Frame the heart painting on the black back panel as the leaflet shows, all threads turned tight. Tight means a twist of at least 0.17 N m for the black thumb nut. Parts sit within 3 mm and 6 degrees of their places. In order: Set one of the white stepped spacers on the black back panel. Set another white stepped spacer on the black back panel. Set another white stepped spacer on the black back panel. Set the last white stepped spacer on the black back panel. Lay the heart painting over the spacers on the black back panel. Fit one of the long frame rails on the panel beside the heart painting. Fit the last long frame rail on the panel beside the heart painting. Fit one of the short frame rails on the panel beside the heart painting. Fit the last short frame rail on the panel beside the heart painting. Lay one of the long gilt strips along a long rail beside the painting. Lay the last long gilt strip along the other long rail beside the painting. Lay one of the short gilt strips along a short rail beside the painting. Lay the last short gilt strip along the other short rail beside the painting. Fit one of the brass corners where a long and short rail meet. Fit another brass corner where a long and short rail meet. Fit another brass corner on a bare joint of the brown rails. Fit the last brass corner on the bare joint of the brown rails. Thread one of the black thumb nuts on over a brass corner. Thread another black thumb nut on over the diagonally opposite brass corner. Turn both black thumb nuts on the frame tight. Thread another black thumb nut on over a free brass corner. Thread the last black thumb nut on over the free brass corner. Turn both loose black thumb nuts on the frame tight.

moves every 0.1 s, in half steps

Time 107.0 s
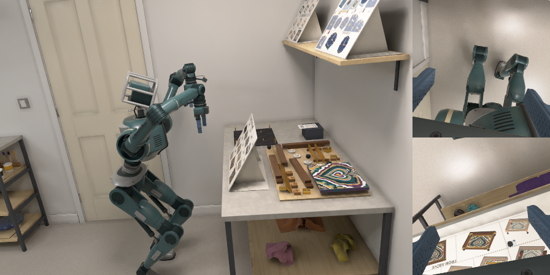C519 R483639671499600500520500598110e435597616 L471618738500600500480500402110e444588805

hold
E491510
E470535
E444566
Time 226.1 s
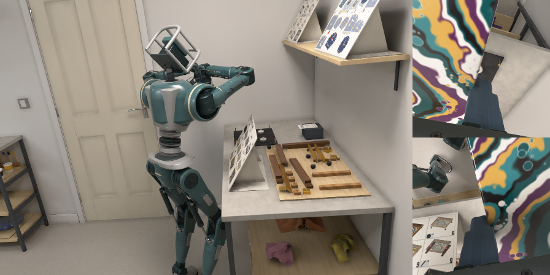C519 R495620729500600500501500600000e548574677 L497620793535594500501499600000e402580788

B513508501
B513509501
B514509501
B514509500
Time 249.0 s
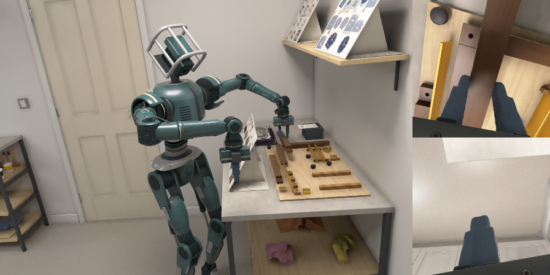C519 R516649530498600492600502508000e443588523 L599673699500600499600500496029e549592747

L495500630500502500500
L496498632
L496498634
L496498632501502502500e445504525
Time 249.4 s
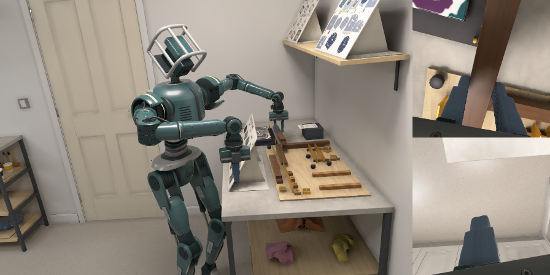C519 R516649530498600492600502508000e443588523 L599673727500600499600500495029e534593756

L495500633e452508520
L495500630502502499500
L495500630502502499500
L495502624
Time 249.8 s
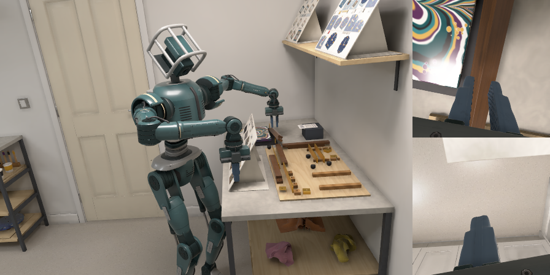C519 R515649530498600492600502508000e443588523 L598673755501600499600499493019e526594759

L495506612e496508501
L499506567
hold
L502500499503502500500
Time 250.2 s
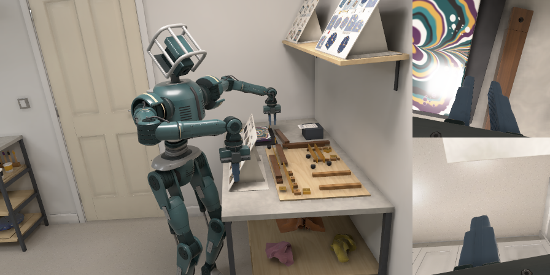C519 R516649530498600492600502508000e443588523 L598674767501600499600499493019e526595759

hold
hold
L511506482497498500527
L526512462494496500500
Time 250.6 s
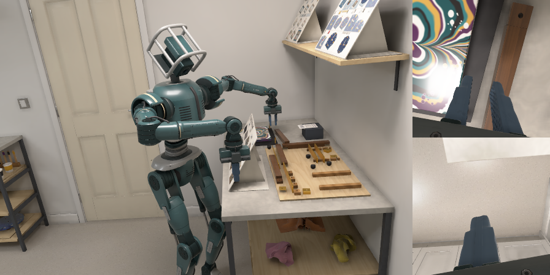C519 R515649530498600492600502508000e443588523 L599674764501600499600499493028e527595759

L538518446493494501500
L542522441493494501500
L538520446492496499500
L528514458494496500500
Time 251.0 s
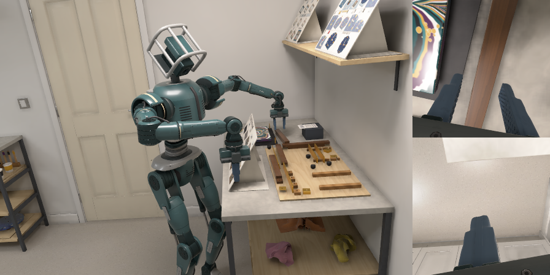C519 R516649530498600492600502508000e443588523 L608679753500600493600499497046e536595755

L515506477
hold
hold
hold
L500514500
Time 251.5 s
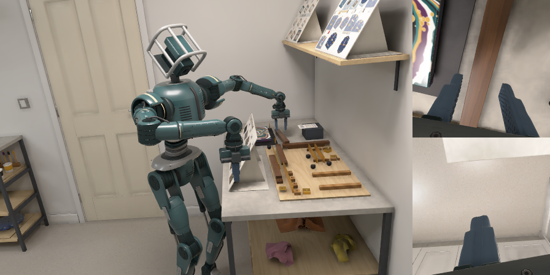C519 R516649530498600492600502508000e443588523 L609679751500600493600499498046e538595754

L500528500
L502536499499500498500
L502534499
L500528500
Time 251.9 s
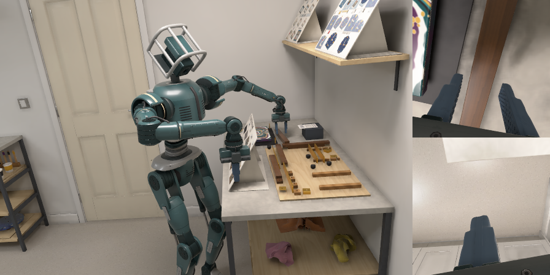C519 R516649530498600492600502508000e443588523 L609686751501600492600499498046e541595752

L500520500
L500510500
L500504500
hold
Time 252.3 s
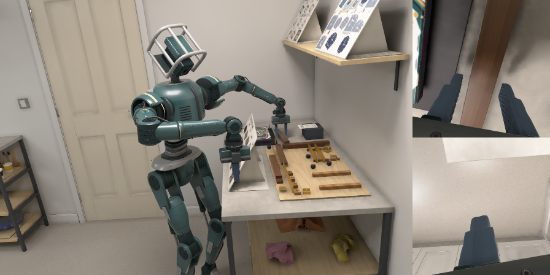C519 R516649530498600492600502508000e443588523 L609688751501600493600499498046e543595751

hold
L500500500500500500473
Le509490498
hold
hold
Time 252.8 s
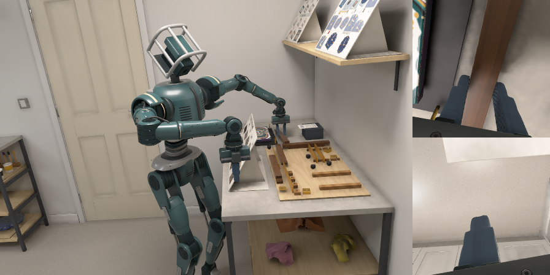C519 R516649530498600492600502508000e443588523 L609689751501600492600499498030e544594750

hold
hold
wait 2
L500484500
L500466500
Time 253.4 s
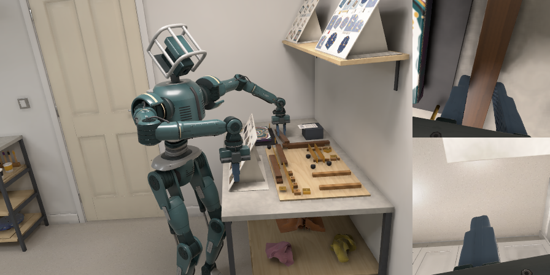C519 R516649530498600492600502508000e443588523 L609688751501600492600499498029e543594751

L497452500
L499446496498498501500
L506444476
L511446451497496503500
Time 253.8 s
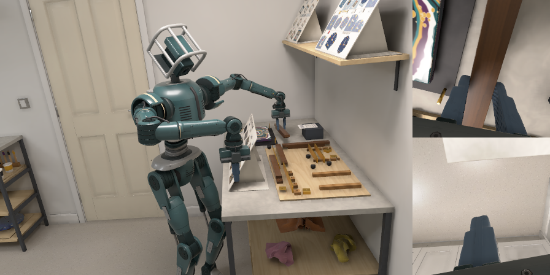C519 R516649530498600492600502508000e443588523 L609677749501600492600499499029e539593753

L517452428497494503500e505502496
L520460412497492503500e518504490
L524464401495490504500e528500484
L522464400495490504500e533498480
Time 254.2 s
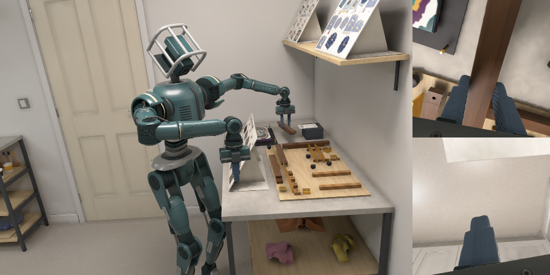C519 R516649530498600492600502508000e443588523 L613668731499599489600502505029e542592752

L524456401497490503500e535500476
R500500503500502500540 L526448404500490503500
R501498517508510501540 L522452400497490505500
R504498533515520503540 L519460392495490507500
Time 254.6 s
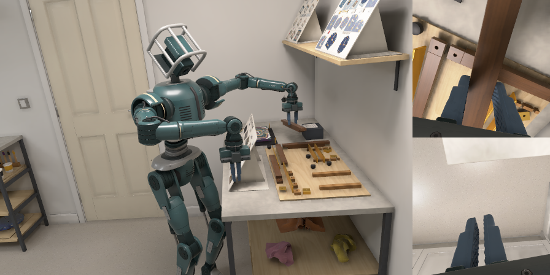C519 R516649532498600494600502505013e443588523 L618658710497599488599505512029e550592746

R507496549523532502533 L513464389495490510500
R508492562525542502500 L509464390492490512500
R509488566529546504500 L505462388490488513500
R509488563529544504500 L501464389492488515500
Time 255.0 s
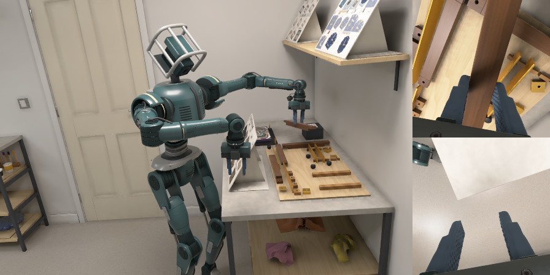C519 R517647544497599513597506478046e446590524 L619650687489598482597514520029e560591735

R511486559528544505500 L495462389490488516500
R511482553528544508500 L491462390488486520500
R512478548529542509500e506504500 L485460389487484522500e533486443
R512478542527538511500 L478460390487484524500
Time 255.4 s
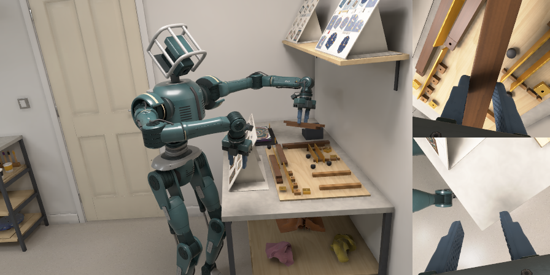C519 R520644555499594533585518450046e447592524 L617643663478594474591530528029e568589723

R511476538527536511500 L475456393487484524500
R510476533527534511500 L472458395485484526500
R510474528526532512500 L469456398482484525500
R511474525526530512500 L464458402482486525500
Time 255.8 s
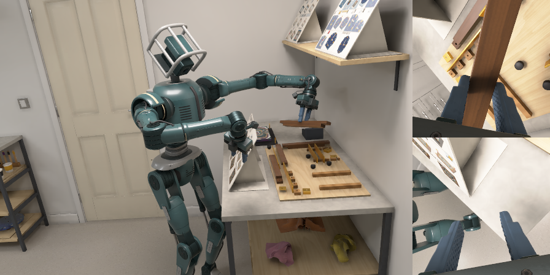C519 R522639562502586551568536436046e447593524 L611633641465585461580549534029e573588712

R511472525526530512500 L462458409482486525500
R511472522529530512500 L459458411481486527500e508496472
R511472519529528512500 L456458417481486527500
R511472517529528509500 L454458421482486525500
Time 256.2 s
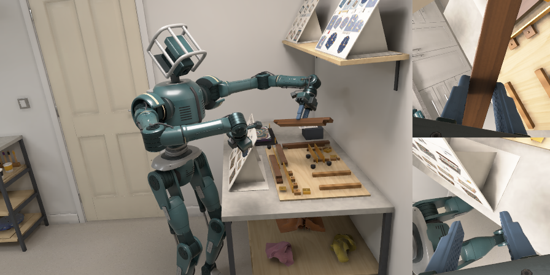C519 R525633567507575566549555432046e447595524 L602625622454571446565568534029e575588706

R512468514529528509500 L451460426482488525500
R512470511529526509500 L448462429481490527500
R513470510531526508500 L441462430479492528500
R515470508531526508500e482508497 L433464431481492527500
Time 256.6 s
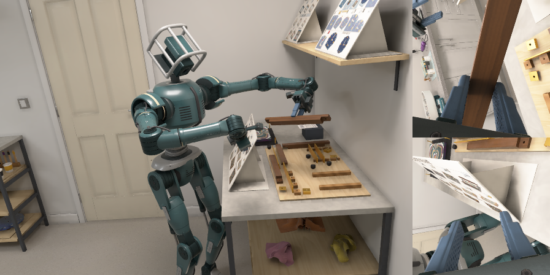C519 R528626570517560578532571438046e444598523 L591617607446553434547583529029e576590704

R515468506531526508500 L426464431481494527500
R515466503531526508500 L423466434479496528500
R516464500532526507500 L420466437479498528500
R516464497534528506500 L417468439481498527500
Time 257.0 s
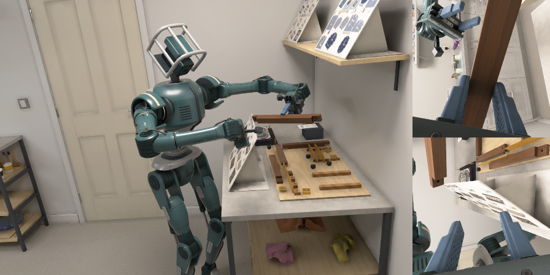C519 R531619570530543585516586451046e440600523 L575609592440531426528594518029e576594702

R515462496534528506500 L412470443481500527500
R516462494534526506500 L412472446484500527500e503520476
R519460492535526504500 L422478454485502523500
R519460489537528503500 L431482462487502519500
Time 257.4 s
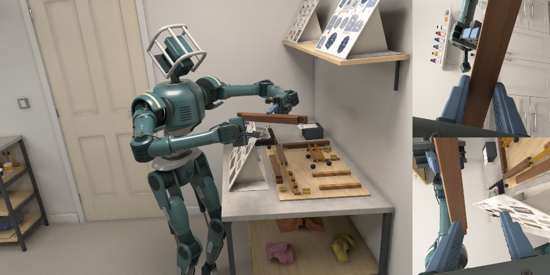C519 R535611569546523586505596472046e435604522 L557604581436511424510599506029e577599697

R520460486537528503500 L447486472490502516500
R517462486534526503500 L459488480492502512500
R515468487527522501500 L478494490495500507500
R511476491521518500500
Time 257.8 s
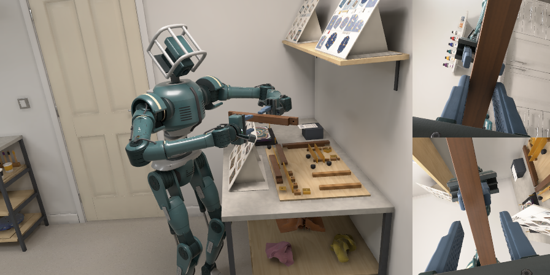C519 R538603566562504579500600495046e430607523 L548601576435501424501600501029e577603694

R505488496
hold
R502500499502500499500
hold
